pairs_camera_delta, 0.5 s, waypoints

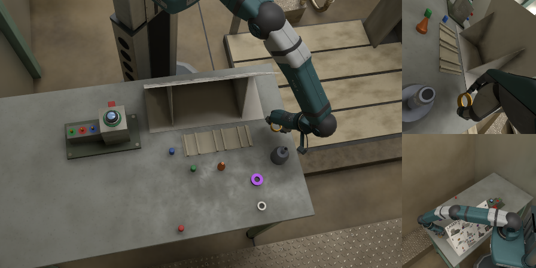R 266 -27 1377, 1 24 97, -83 -54 14, 21, tips 15 22 124, 15 71 125, 6 44 67. Base. Camera 1296, 8 -36 -93

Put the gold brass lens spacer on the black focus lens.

position x=+4 y=-20 z=-51 rotation rx=+0.0 ry=+0.3 rz=-0.2 grip=-4 thumb thumb_x=+0 thumb_y=+3 thumb_z=-1 index index_x=+0 index_y=-3 index_z=+0 middle middle_x=+0 middle_y=+0 middle_z=+3 | base forward=+0 left=+0 turn_left=+0.0
